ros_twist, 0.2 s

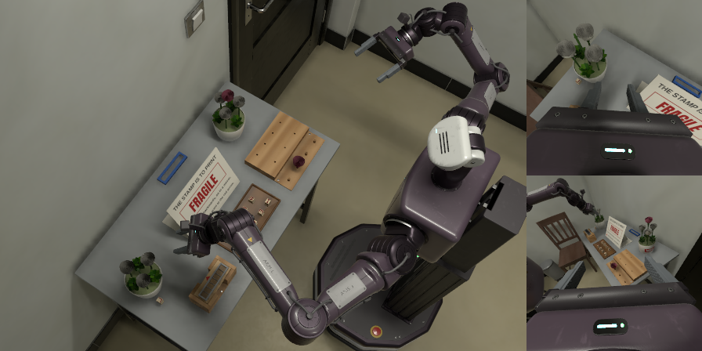R 396 -267 1142, 41 83 -38, 87 -48 -13, 110. L 592 456 982, 58 32 -75, 49 -87 0, 47. Base. Camera 165 786 2565, 19 -37 -91, -84 -53 3

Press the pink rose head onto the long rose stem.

right_twist: {linear: {x: 0.003, y: 0.000, z: -0.001}, angular: {x: 0.00, y: 0.00, z: 0.00}}
right_gripper: {position: 0.110}
left_twist: {linear: {x: -0.070, y: -0.218, z: -0.043}, angular: {x: 0.01, y: -0.01, z: -0.34}}
left_gripper: {position: 0.047}
cmd_vel: {linear: {x: 0.000, y: 0.000}, angular: {z: 0.00}}
